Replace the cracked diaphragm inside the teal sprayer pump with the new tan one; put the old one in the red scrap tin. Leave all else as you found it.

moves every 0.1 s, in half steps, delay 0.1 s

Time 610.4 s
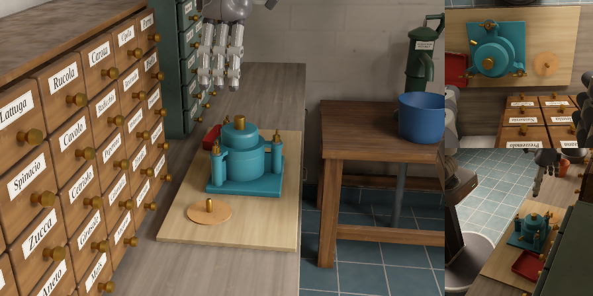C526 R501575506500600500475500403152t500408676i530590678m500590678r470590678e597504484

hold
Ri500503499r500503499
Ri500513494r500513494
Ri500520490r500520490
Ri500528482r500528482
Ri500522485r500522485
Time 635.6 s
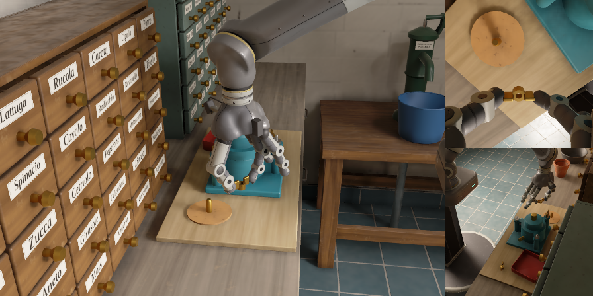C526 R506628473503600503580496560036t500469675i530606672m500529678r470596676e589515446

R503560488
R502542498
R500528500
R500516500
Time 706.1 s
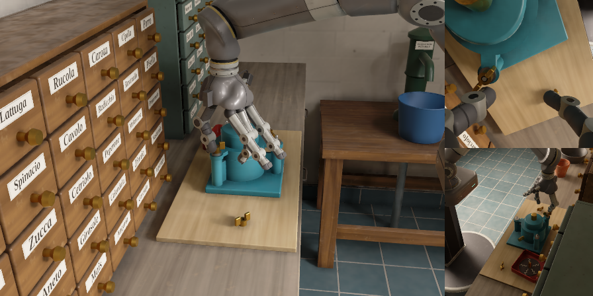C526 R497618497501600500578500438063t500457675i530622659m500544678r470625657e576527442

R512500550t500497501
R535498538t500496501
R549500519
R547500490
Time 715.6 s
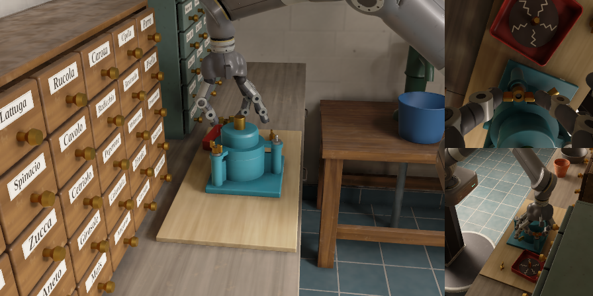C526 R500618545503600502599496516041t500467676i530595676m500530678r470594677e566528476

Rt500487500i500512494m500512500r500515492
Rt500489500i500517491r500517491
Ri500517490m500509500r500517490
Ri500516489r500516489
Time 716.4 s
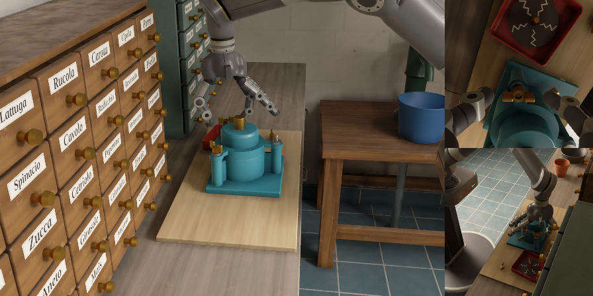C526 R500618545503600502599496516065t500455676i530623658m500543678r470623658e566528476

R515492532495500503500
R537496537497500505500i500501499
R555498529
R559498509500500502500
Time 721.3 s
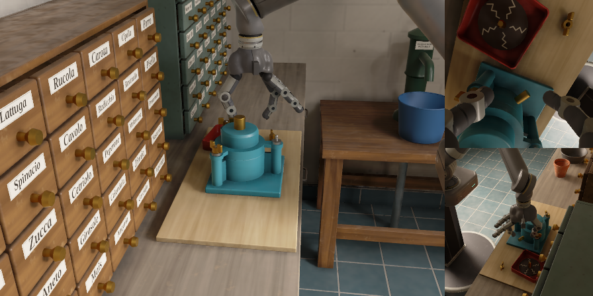C526 R515618550500600500599500516065t500455676i530625657m500543678r470624657e575519477

R491490512
R492478508t500500501
R499468504500496500500t500499500
R506466510500484500500t500498500
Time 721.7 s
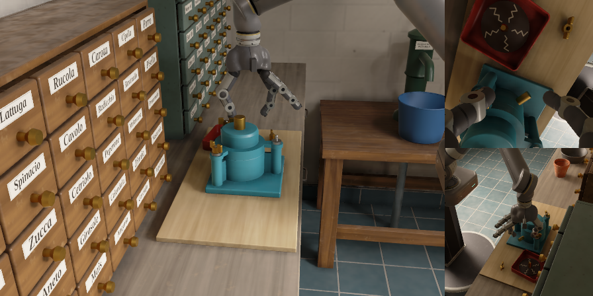C526 R514616551500600500599500517064t500456675i530625657m500543678r470624657e574520478

R513478517500472500500
R517494526500468498500t500499500
R521506527500466498500
R520514529500466500500
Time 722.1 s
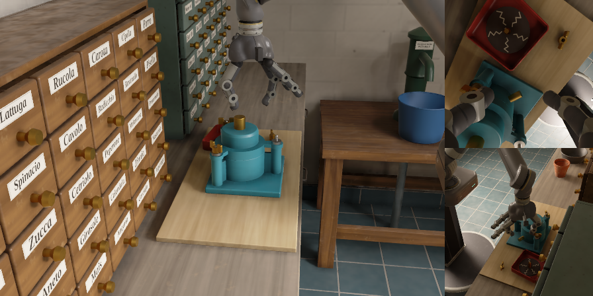C526 R516611555501600500594499534065t500454676i530625657m500543678r470624657e577517481

R521518527500466500500
R521520527500466500500
R519520525502466500500
R519520525502466498500
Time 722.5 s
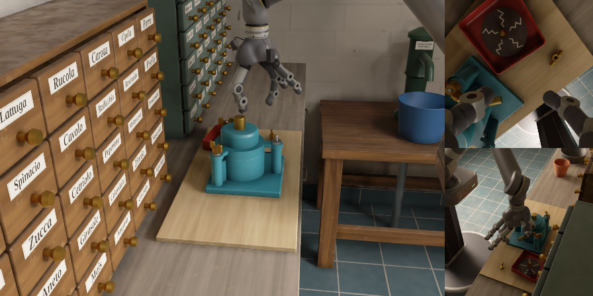C526 R522615562501600500579499561065t500454676i530625657m500543678r470624657e579516488

R519520525500466498500
R519524525500468500500
R519524525502468500500
R518524522502466500500
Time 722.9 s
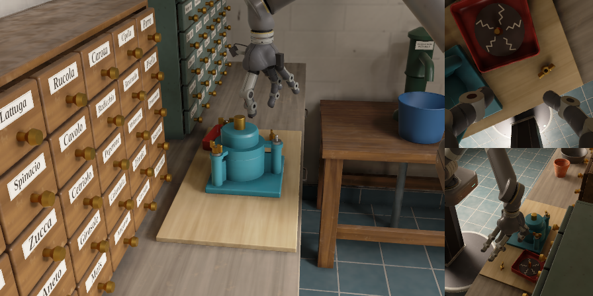C526 R525620567501600501563498577065t500454676i530625657m500543678r470624657e579516491

R516524522500466500500
R515526524500466498500
R516528522502466500500
R516528520502466500500
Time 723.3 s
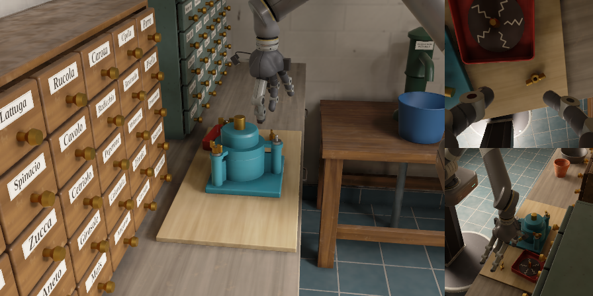C526 R529626573501600502537497593065t500454676i530625657m500543678r470624657e580517498

R516528520502468500500
R512530519502468500500
R513530517502466500500
R512532513500468500500
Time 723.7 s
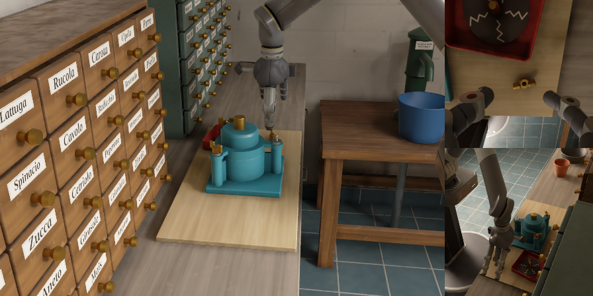C526 R532632577501600503515497599065t500454676i530625657m500543678r470624657e581518501

R508530508500472500500
R503518505502482500500
R500506500
hold
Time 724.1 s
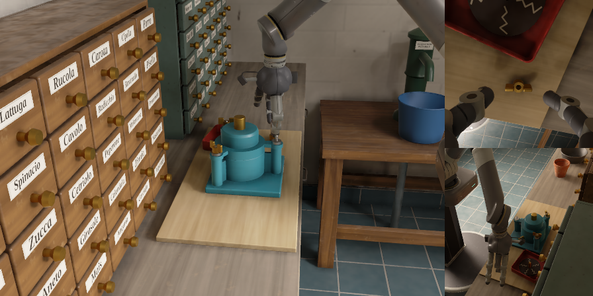C526 R534638579500600504494496600065t500454676i530625657m500543678r470624657e581519505

hold
R500518500t500504500m500496500
R500534500t500512500m500488500
R498532500
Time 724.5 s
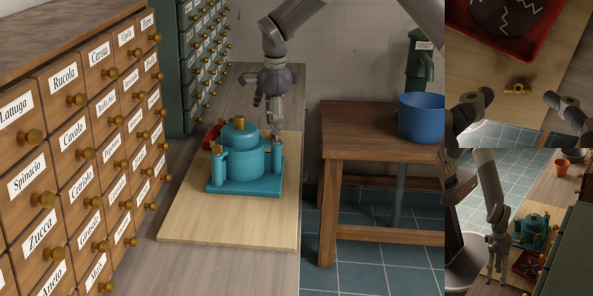C526 R534641579500600504494496600063t500456676i530625657m500542678r470624657e580520506

R500518498t500512500m500488500
R502508498t500504499i500499501m500495499
Rt500511497i500495505m500483495r500495504
Rt500517494i500493506m500473490r500493506
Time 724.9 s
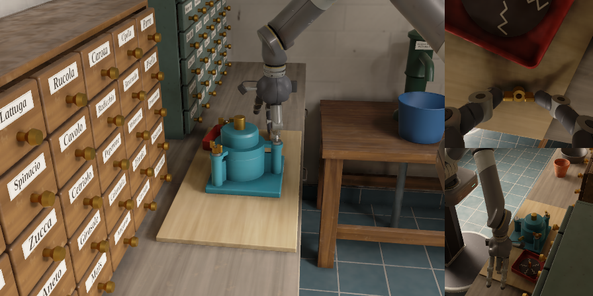C526 R534645579500600504494496600040t500467676i530624657m500530678r470624657e579521506

Rt500518495i500493506m500474491r500492506
R500494500i500492506r500492506
R500488500t500518495i500492506m500475491r500492506
R500482500i500492506r500492505
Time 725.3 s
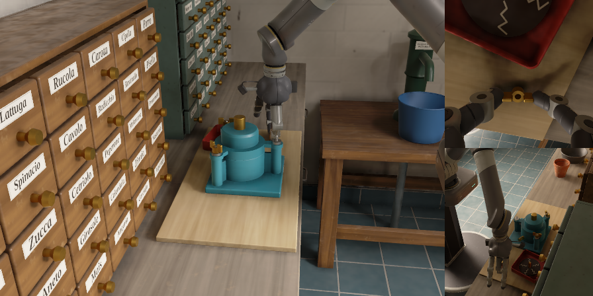C526 R534644578500600504494496600036t500468675i530617663m500527677r470616664e579521506

R500476498t500516495i500492505m500476492r500492505
R498462489500504500500t500515496i500492505m500477493r500492505
R497448477500508500500i500493504m500478493r500492505
R496438452500510500500i500493504r500492505
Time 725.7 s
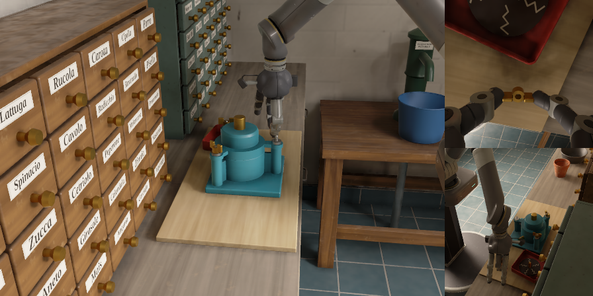C526 R533637577499600504496496600036t500469675i530606671m500528677r470605671e582517502

R495436429498512498500t500514496i500494503m500479493r500491504
R494438415498512498500t500513497i500495502m500480494
R492444408500512500500i500496502m500481494r500495502
R493452404500514500500t500512497i500496502
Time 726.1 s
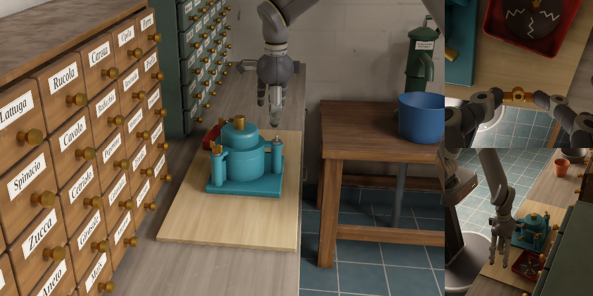C526 R532623561500600504505496600036t500468675i530599675m500528677r470596675e591508490

R493456400498514498500i500496502m500482495
R493462400498514498500t500511497m500483495
R492468398498514500500
R491474400498512500500m500484495
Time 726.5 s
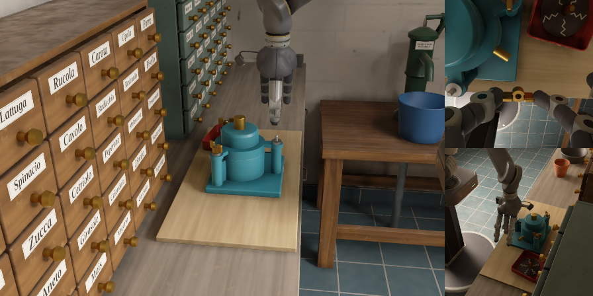C526 R531614539500600504516496599036t500468675i530595676m500528677r470594676e602501480

R494484407498512498500t500510497e530488468
R495502429498510498500
R495516456498506500500m500485495
R498514481
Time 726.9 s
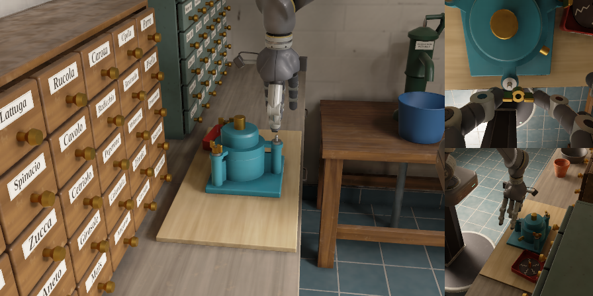C526 R530612522501600504524496597036t500468675i530595676m500528677r470594676e606500475

R501504496500500500500
R500498500
hold
hold
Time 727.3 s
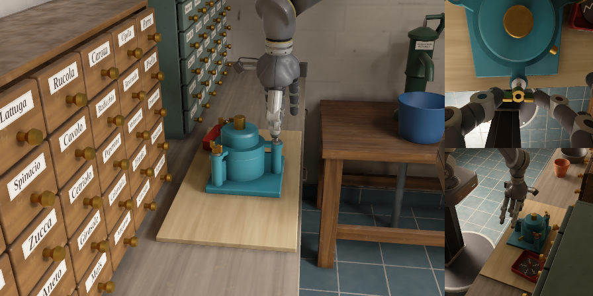C526 R529613519501600504525496597036t500468675i530595676m500528677r470594676e606500475

R500502502
R499506504
R499510504
R500512502
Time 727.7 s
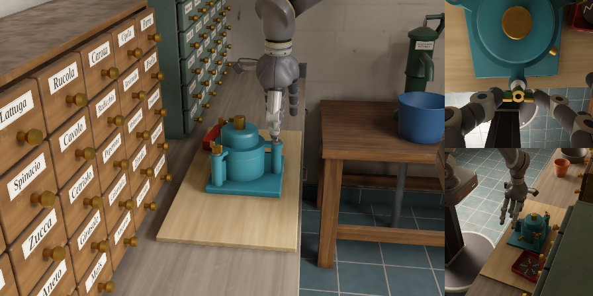C526 R529615520501600504525496597036t500468675i530595676m500528677r470594676e605500475

R500512500
R500512500
R500512500
R500512500500508500500
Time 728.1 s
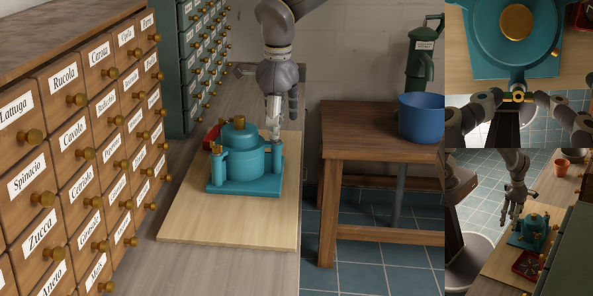C526 R529617520501600504525496597036t500468675i530595676m500528677r470594676e604501475

R500506500500544502500
R500502500501578504500
R500502500502560502500t500512497m500482495
R498502500500524500500m500481495
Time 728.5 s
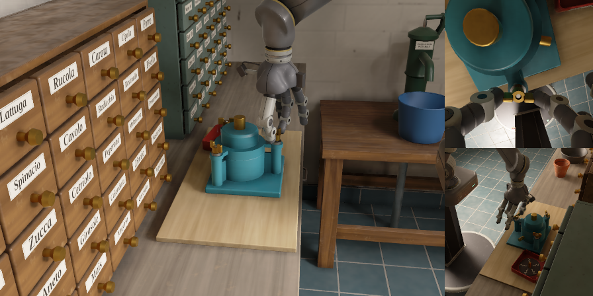C526 R529618520501600504558496581036t500469675i530595676m500528677r470594676e603501473

Rm500481494
hold
Rt500509498m500485496
Rt500503499m500494499
Rt500499500m500501500
Rt500498500m500502500
Rt500497500m500503500
Rt500496500m500503500
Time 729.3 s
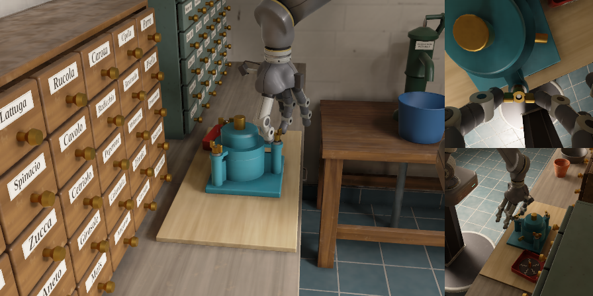C526 R529618520501600504562496578040t500467675i530595676m500531678r470594676e602502472

Rt500488500i500513493m500512500r500514493
Ri500519490r500520489
Ri500519489r500520488
Ri500515490r500516489
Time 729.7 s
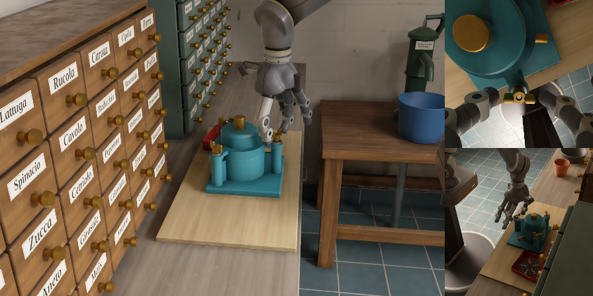C526 R529618520501600504562496578057t500459675i530605672m500540678r470605671e602502472

Ri500511491r500512491
Rt500498501i500510491r500509493
R502500498i500508493
R509494486498500500500
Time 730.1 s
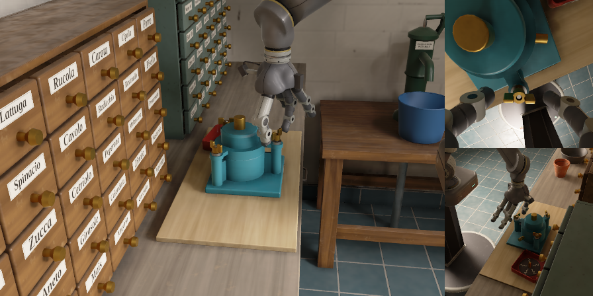C526 R529618520501600504562496578064t500455675i530620661m500543678r470623659e602502472

R514490466496500501500
R501492451496500501500
R482496443496500501500
R464500451
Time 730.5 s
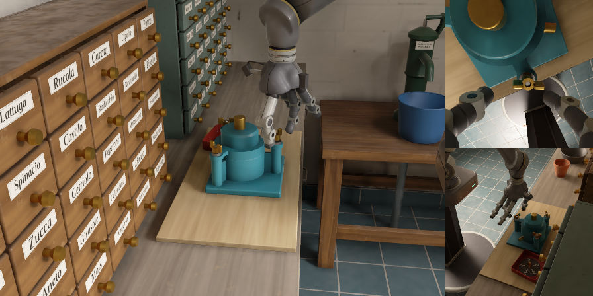C526 R531617513501600502562498578066t500454676i530623658m500543678r470625657e606500472

R456500468
R452500494
R455500517
R469500536
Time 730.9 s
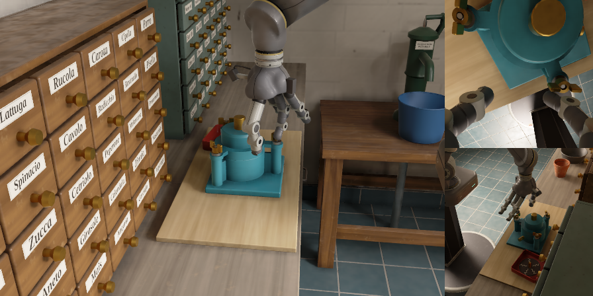C526 R520617507501600501562499578066t500454676i530623658m500544678r470625657e598504469

R489500549
R514502546500498502500m500502501
R537502535m500504501
R548502513m500505502
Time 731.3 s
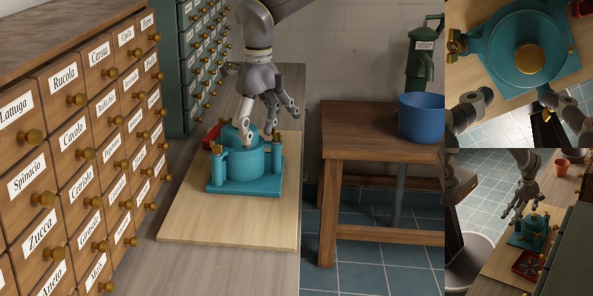C526 R519617514501600500562499578062t500454676i530623658m500540677r470625657e596505471

R548502488m500506501
R532500466m500506501
R513500452m500503500
R485500456
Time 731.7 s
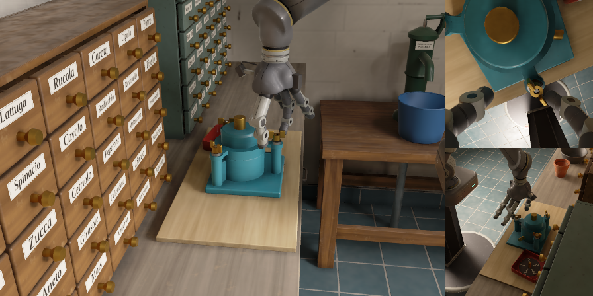C526 R528617512500600500562500578070t500454676i530623658m500548679r470625657e605500471

R464500467m500497499
R455502490m500494499
R454500514m500492499
R465500539m500492500
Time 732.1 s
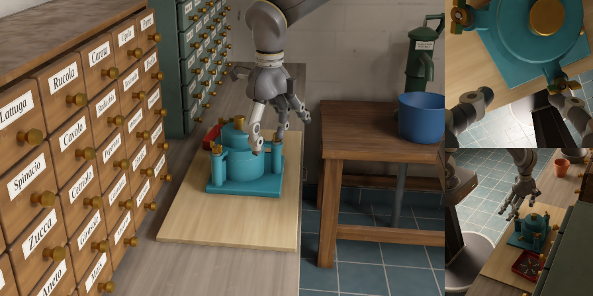C526 R522617506501600500563499578072t500454676i530623658m500549678r470625657e601502469

R486502552m500496500
R516502549
R537502537
R548502513m500505501
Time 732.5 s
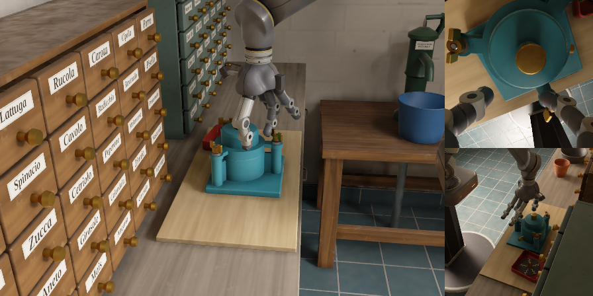C526 R519617514501600500562499578060t500454676i530623658m500538677r470625657e596504471

R548500488m500506501
R534500465m500507501
R513500452
R485502456
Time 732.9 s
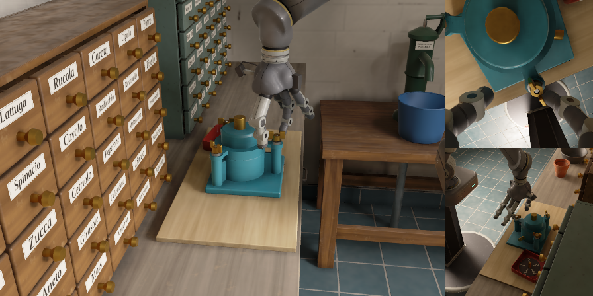C526 R527617513500600500562500579068t500454676i530623658m500545679r470625657e604501472

R464502467
R455502492m500495499
R454500514m500493499
R467500540m500494499
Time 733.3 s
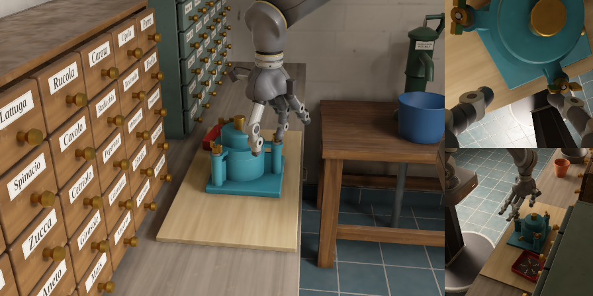C526 R522618506501600500562499578071t500454676i530623658m500548678r470625657e601502469

R490502553m500497500
R518500549
R537500537
R548502513m500505501
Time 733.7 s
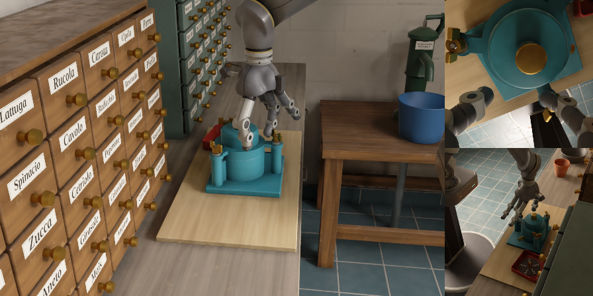C526 R519618514501600500562499578061t500454676i530623658m500538677r470625657e596504471

R548502488m500507501
R534500465m500507501
R513500452
R485500456
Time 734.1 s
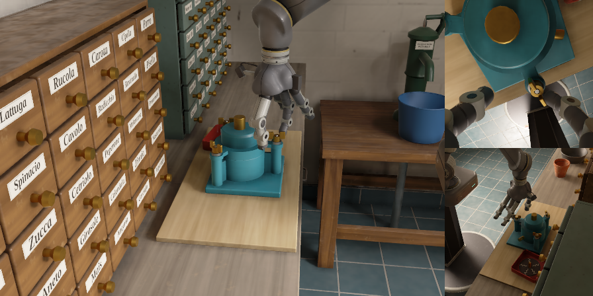C526 R528618511500600500562500579070t500454676i530623658m500547678r470625657e605500472

R466502470e474512480
R464502488m500495500
R472500498m500493500
R486498507m500493500
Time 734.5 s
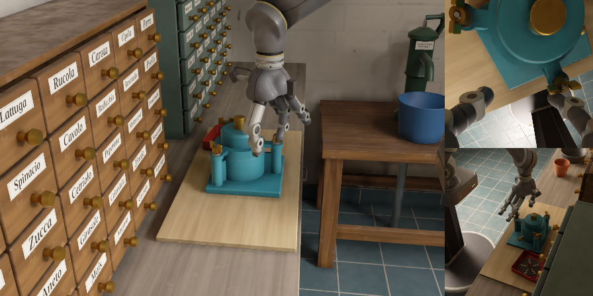C526 R522618506501600500562499578072t500454676i530623658m500549679r470625657e601502469

Rm500493499
hold
R497500503
R499500504t500497500m500500499
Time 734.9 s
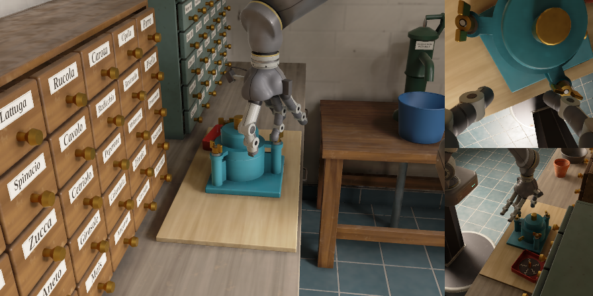C526 R521618506500600500563500578065t500454676i530623658m500543678r470625657e600503469

R506496499t500493500m500506500
R515492497m500508500
R513478497m500508501
R506464499
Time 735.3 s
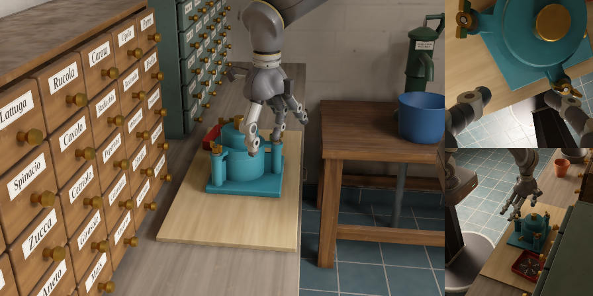C526 R522617505500600500562500578073t500450676i530623658m500546678r470625657e602502469

R515452505m500502500
R533442509
R556440514
R574444518
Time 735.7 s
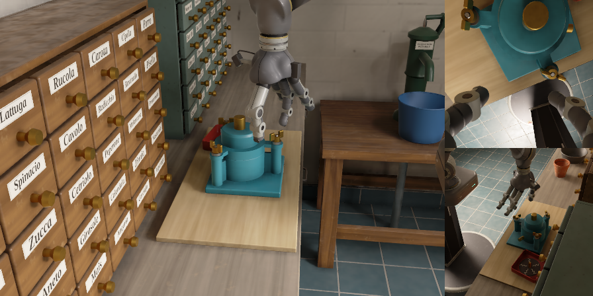C526 R526607506500600500562500578080t500447676i530623658m500551678r470625657e610498472

R584450521
R589458522
R589472522
R585484521
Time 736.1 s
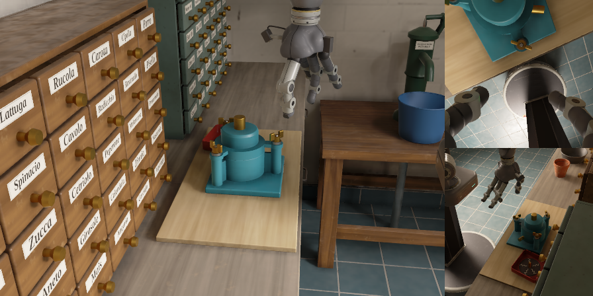C526 R544595511499600500562500578080t500447676i530624658m500551678r470625657e633494482

R564502516
R541518511
R518518504
hold
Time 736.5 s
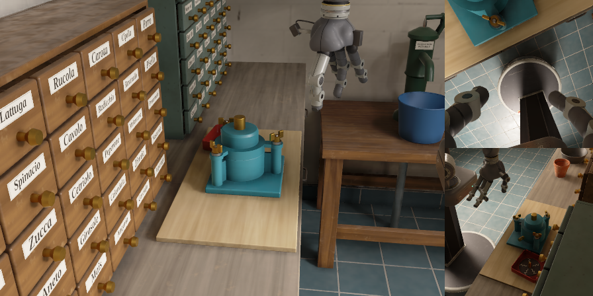C526 R558595514499600500562500578080t500447676i530624658m500551678r470625657e649495489

hold
hold
R500500500
hold
